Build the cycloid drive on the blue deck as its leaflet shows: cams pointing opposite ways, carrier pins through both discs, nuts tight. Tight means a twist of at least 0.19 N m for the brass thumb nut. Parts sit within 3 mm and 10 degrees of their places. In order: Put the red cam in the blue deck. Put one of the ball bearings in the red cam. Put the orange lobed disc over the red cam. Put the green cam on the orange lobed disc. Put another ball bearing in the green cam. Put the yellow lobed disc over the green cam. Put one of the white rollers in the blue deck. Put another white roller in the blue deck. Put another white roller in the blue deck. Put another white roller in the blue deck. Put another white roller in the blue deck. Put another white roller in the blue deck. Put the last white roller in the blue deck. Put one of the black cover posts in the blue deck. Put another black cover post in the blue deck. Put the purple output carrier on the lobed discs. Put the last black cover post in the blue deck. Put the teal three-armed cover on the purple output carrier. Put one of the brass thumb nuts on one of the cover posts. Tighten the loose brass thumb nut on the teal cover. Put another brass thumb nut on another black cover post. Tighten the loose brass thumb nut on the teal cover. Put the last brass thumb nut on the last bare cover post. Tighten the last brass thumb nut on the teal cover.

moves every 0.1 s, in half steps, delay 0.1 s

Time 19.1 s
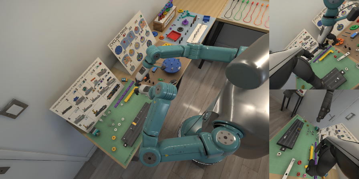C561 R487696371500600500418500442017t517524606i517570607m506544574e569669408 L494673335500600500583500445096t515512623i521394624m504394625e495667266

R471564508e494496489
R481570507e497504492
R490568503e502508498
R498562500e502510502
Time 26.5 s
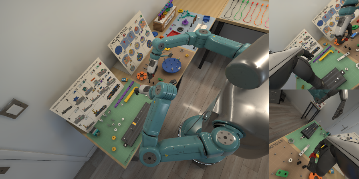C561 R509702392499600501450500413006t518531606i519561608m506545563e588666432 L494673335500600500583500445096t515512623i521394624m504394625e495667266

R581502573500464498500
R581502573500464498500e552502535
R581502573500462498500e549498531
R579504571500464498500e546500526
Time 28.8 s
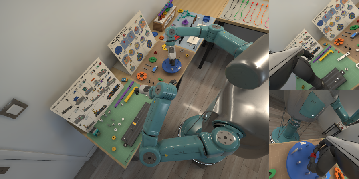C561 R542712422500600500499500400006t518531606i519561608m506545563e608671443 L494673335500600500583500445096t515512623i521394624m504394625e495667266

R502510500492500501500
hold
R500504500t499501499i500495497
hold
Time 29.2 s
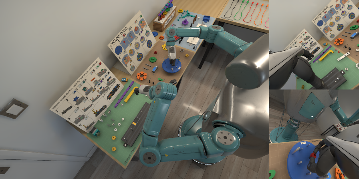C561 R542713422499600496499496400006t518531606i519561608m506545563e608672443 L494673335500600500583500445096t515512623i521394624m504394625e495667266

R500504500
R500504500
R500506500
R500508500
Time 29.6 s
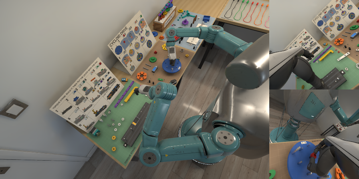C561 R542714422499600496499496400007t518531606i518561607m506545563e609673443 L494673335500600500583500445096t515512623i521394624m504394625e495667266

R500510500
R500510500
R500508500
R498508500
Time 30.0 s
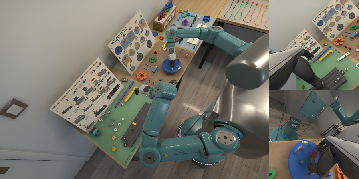C561 R542716422499600496499496400007t518531606i518561607m506545563e609674443 L494673335500600500583500445096t515512623i521394624m504394625e495667266

R498508500
hold
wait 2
Ri501497499
Rt500501500i500499500
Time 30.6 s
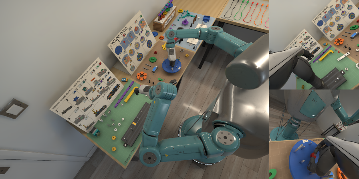C561 R542717422499600496499496400007t518531606i518561607m506545563e609674443 L494673335500600500583500445096t515512623i521394624m504394625e495667266

Rt500499500i500501500
R500500500t500498500i500502500
Rt500497500
Rt500497500i500502500
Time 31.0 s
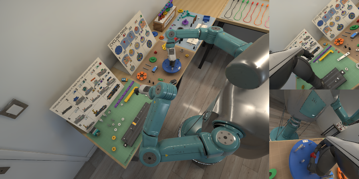C561 R542717422499600496499496400009t518530607i518563608m506545563e609674443 L494673335500600500583500445096t515512623i521394624m504394625e495667266

Rt499497500i499503500
Ri499503500m500499505
Rm500500506
Ri500501500m500500506
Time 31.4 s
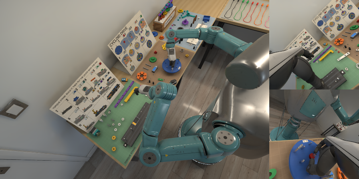C561 R542717422499600496499496400013t517526606i517566608m506544566e609674443 L494673335500600500583500445096t515512623i521394624m504394625e495667266

Ri500501500m500500506
Rm500499504
hold
hold
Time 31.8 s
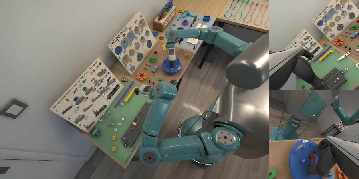C561 R542717422499600496499496400014t517526607i517567608m506543572e609674443 L494673335500600500583500445096t515512623i521394624m504394625e495667266

hold
Li499500500m500513500
Li497500500m500539491
Li495500500m501556468
Li495500500m502546454
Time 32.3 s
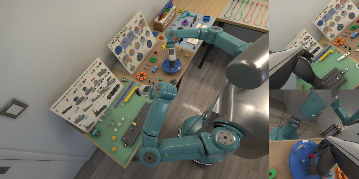C561 R542717422499600496499496400014t517526607i517567608m506543572e609674443 L494673335500600500583500445083t515512623i518395624m504434615e495667266

Lm502523460
hold
hold
hold
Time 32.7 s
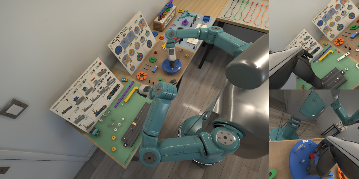C561 R542717422499600496499496400014t517526607i517567608m506543572e609674443 L494673335500600500583500445072t515512623i515395624m506456575e495667266

Lm500500499
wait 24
R500490500 L505504507500506500500t500496501i500509502
R500476500 L512510516500516500500t500491502i500515502e501494494
R500456502500502500500m500500501 L524520529500530500500t500489501i500516497e500490488
R505442507500508498500t500501500 L534528540500542500500t500488500i500512493e500492488
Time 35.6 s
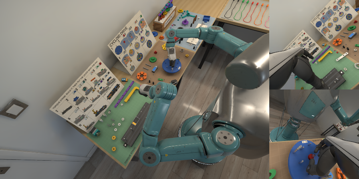C561 R542713422499600496499496400014t517526607i517567608m506543573e609672443 L496674338500600500579500438060t515506625i515406626m506456574e495666265

R515444522500526498500m500500501 L542538553500554500500t500490495i500510485e500508502
R526456539500546498500m500500501 L547540560500560500500t500490490i501510486
R533474548500558498500 L549544562500562500500t500488483i500505491
R534486552500562498500e586486522 L547548560502562498500t500490486i500503496
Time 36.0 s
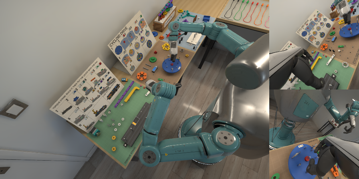C561 R546703427500600497475497403013t517527607i517567608m506543574e619668447 L505682349499600499549500413037t516491618i516422610m506456574e495669268

R534490552500562498500 L542556555502556498500t499496498e509550533
R533492550500562498500 L537562547502548500500t499494502i501508497m500500498
R533494550502562500500 L529568534500536500500t500497498i500501500m499500500
R534496552502562500500 L519574521500522500500t501494496i501505499m500500499
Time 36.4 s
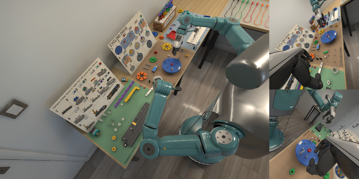C561 R553701438500600497435498424013t517527607i517567608m506543574e637665449 L514694359500600500512500401026t515483611i517427607m506456573e497679274

R534494552500562500500 L508574511502512500500t500504497i499497501m500500501
R534494552500562498500 L503570504t500504500i500499500
R533494550502562498500 L500568500t500501499i499497501
R533494550502562500500 L500566500i500499500
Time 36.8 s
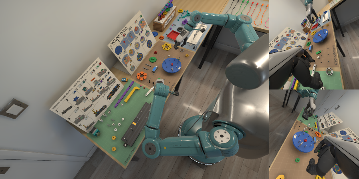C561 R560700449500600498408499461013t517527607i517567608m506543574e652663448 L516709362500600500504500400027t516484608i516426607m506456574e500687271

R534494552500562500500 L500552500i500499500
R533494550500562500500 L500534498
R531494546502558500500 L500516498
R526496541502550500500 L500506500
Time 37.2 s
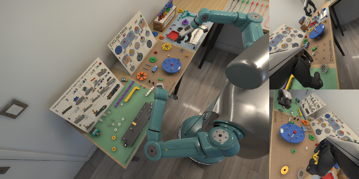C561 R567699459499600499400499505013t517527607i517567608m506543574e662660445 L516719361500600500504500400026t516481607i516425607m506456574e502691269

R518496530500536500500
R513498518500522500500
hold
R502500502
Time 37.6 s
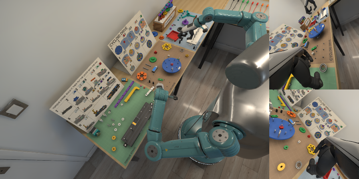C561 R571698465499600500404499528013t517527607i517567608m506543574e665659444 L516719361500600500504500400026t516481607i516425607m506456574e502691269

hold
hold
L504508501
R500500500500502500500 L508518503
L511530505
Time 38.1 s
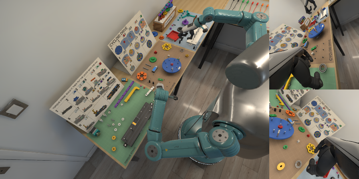C561 R571698465499600500404499528013t517527607i517567608m506543574e665659444 L517721362500600500504500400026t516481607i516425607m506456574e502692269

L511536505498500500500
L508534503
L504530501
L502524500
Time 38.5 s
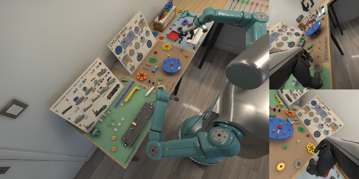C561 R571698465499600500404499528013t517527607i517567608m506543574e665659444 L518728362500600499504499400026t516481607i516425607m506456574e504695269

L500518500
L500510500
hold
hold
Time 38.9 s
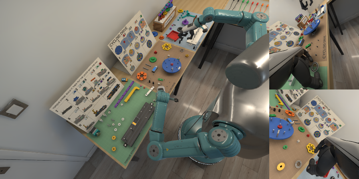C561 R571698465499600500404499528013t517527607i517567608m506543574e665659444 L518730362500600500504500400026t516481607i516425607m506456574e505696269

Lt501498500i500502501
Lt501495500i500504501
hold
Li500505500
Li501505500
Li501505500
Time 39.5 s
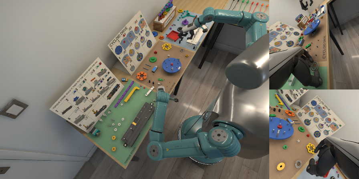C561 R571698465499600500404499528013t517527607i517567608m506543574e665659444 L518730363500600500504500400019t517477607i517430607m506456574e505696269

Lt500498500i500505501
Lt500501499i500501500
Lt500498499i500501499m500500499
Lt500496498i500503498m500500497
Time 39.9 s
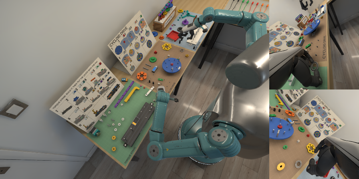C561 R571698465499600500404499528013t517527607i517567608m506543574e665659444 L518730362500600500504500400017t517477606i517433608m506456574e505696269

Li501504499
Lt501495499i501506499m500500497
Lm500500497
Lm500500497
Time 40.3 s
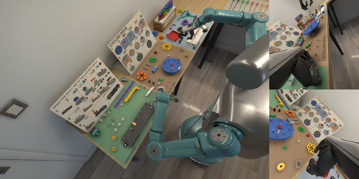C561 R571698465499600500404499528013t517527607i517567608m506543574e665659444 L518730362500600500504500400015t517475606i517433607m506456571e505696269

Lm500500497
Lt500495498m500500497
L500496500
L500484500i501506498m500500497
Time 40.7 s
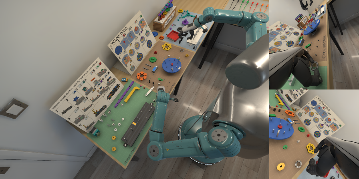C561 R571698465499600500404499528013t517527607i517567608m506543574e665659444 L518730362500600500504500400015t518475606i517433607m506456567e505696269

L500464500
L500444500
L500434502m500499498
L501428504
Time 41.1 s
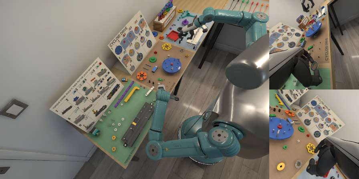C561 R571698465499600500404499528013t517527607i517567608m506543574e665659444 L518722362500600500504500400015t518474606i517433608m506456564e502692271

L506428511
L512430527
L519442550
L529460573500498500500
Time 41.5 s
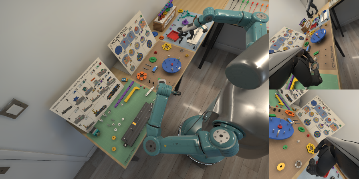C561 R571698465499600500404499528013t517527607i517567608m506543574e665659444 L520707366500600500504500400015t518474606i517433608m506455563e500686281

L537480588e510480596
L540492593500498500500
L540498597502496500500
L541500599
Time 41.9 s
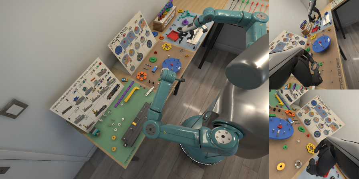C561 R571698465499600500404499528013t517527607i517567608m506543574e665659444 L528703385500600499506499400016t518474606i517433608m506455563e504682302

L541500599502498502500
L541500599502498502500
L540502597e544468579
L538506594502498500500e539446571
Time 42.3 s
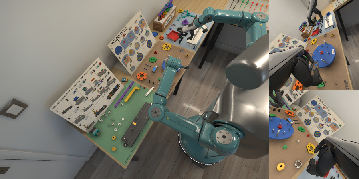C561 R571698465499600500404499528013t517527607i517567608m506543574e665659444 L536703405500600499508499400016t518474606i517433608m506455563e513678320

L532518580e532444556
L525534561502498502500e530462542
L514542538e520482523
L505536518e507494509
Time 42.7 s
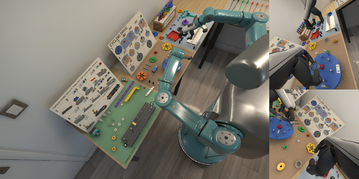C561 R571698465499600500404499528013t517527607i517567608m506543574e665659444 L543708421499600499509499400015t518474606i517433608m506455563e519669330

L501526504e498500498
hold
hold
hold
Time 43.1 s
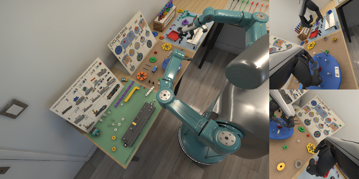C561 R571698465499600500404499528013t517527607i517567608m506543574e665659444 L543712422500600500509500400015t518474606i517433608m506455563e519669330

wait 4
L498500500
L494500499502500500500t499496499i501507497e493494495
Le493490495
L496502501502500500500e496488499
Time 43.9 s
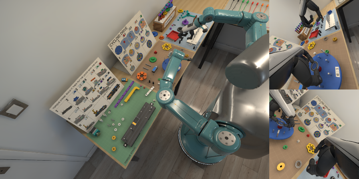C561 R571698465499600500404499528013t517527607i517567608m506543574e665659444 L542712422500600501509501400015t517474607i517433608m506455563e518668329

L500506500e498492498
L500510500
L500510500
L500512500
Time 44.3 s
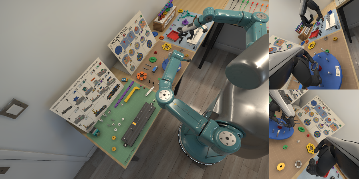C561 R571698465499600500404499528013t517527607i517567608m506543574e665659444 L542713422500600501509501400016t517475607i517433608m506455563e518668329

L500512500
L500512500
L500510500
L500506500
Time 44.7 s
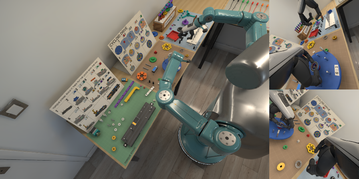C561 R571698465499600500404499528013t517527607i517567608m506543574e665659444 L542716422500600501509501400016t517475607i517433608m506455563e518669329

L500506500
hold
L498506498
hold
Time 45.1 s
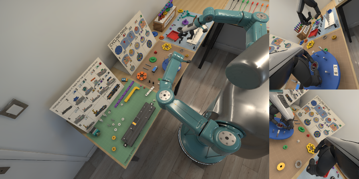C561 R571698465499600500404499528013t517527607i517567608m506543574e665659444 L543716422500600501509501400016t517475607i517433608m506455563e519669329

L498506498
L498500500
hold
hold
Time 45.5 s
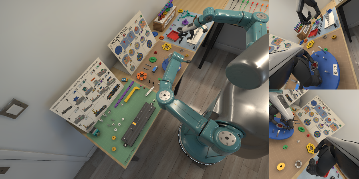C561 R571698465499600500404499528013t517527607i517567608m506543574e665659444 L543717422500600501509501400016t518475607i517433607m506455563e519669329

hold
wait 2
L498500498
hold
hold
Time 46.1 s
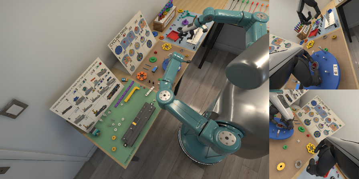C561 R571698465499600500404499528013t517527607i517567608m506543574e665659444 L543717422500600501509501400016t518475607i517433607m506455563e518669329

L498502498
hold
L498502500
hold
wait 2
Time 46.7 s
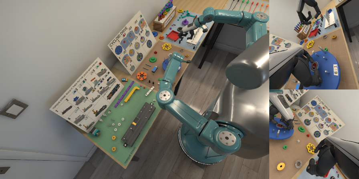C561 R571698465499600500404499528013t517527607i517567608m506543574e665659444 L542717422500600501509501400016t518475607i517433607m506455563e519669329

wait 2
L496502499
hold
L498504498
hold
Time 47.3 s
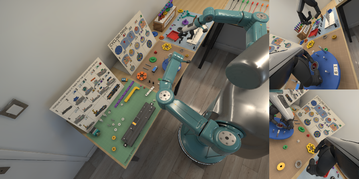C561 R571698465499600500404499528013t517527607i517567608m506543574e665659444 L542717422500600501509501400016t518475607i517433607m506455563e518669329

L500502498
hold
L500502500
hold
L498502502
L498502500
hold
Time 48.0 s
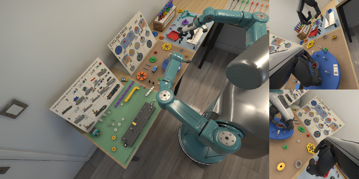C561 R571698465499600500404499528013t517527607i517567608m506543574e665659444 L542717422500600501509501400016t518475607i517433607m506455563e519669329

L498502498
hold
hold
L500496498
L498492498t497496498
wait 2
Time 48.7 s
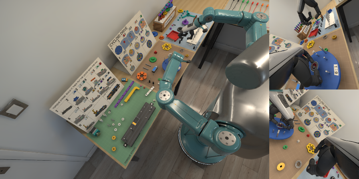C561 R571698465499600500404499528013t517527607i517567608m506543574e665659444 L542716422500600501509501400016t517475607i517433607m506455563e518669329

L500500500
hold
hold
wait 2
L500500500500502498500
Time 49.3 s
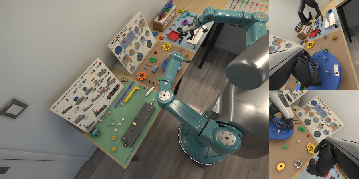C561 R571698465499600500404499528013t517527607i517567608m506543574e665659444 L542716422500600501509501400016t517475607i517433607m506455563e518669329

L500502500499502496500
L500504500497502494500
hold
L500504500
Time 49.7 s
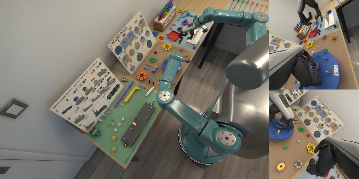C561 R571698465499600500404499528013t517527607i517567608m506543574e665659444 L543716422502600500508499400015t516475607i517433607m506455563e519669329

L500506500
hold
L500500500
hold
hold
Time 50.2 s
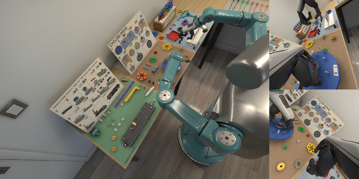C561 R571698465499600500404499528013t517527607i517567608m506543574e665659444 L543716422502600500508499400015t516474607i517433607m506455563e519669329

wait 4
L498500498
L496502499
hold
L498502498
hold
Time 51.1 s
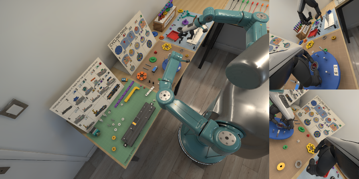C561 R571698465499600500404499528013t517527607i517567608m506543574e665659444 L543716422502600500508500400015t517474607i517433607m506455563e519669329

L500502498
hold
L500504500
hold
L498502502t500496498
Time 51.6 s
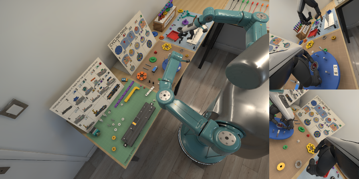C561 R571698465499600500404499528013t517527607i517567608m506543574e665659444 L543716422502600500508499400015t516474607i517433607m506455563e519670329

L498502500
hold
hold
L498502498
hold
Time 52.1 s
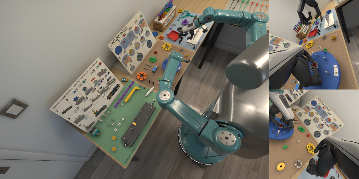C561 R571698465499600500404499528013t517527607i517567608m506543574e665659444 L543716422502600500508499400015t517474607i517433607m506455563e519670329

L496502499
hold
L497502496
L499502496
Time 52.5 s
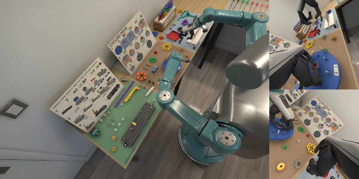C561 R571698465499600500404499528013t517527607i517567608m506543574e665659444 L542716422502600500508499400015t518474607i517433607m506455563e519670329

L501504496
L502502498
L502502500
L503500504
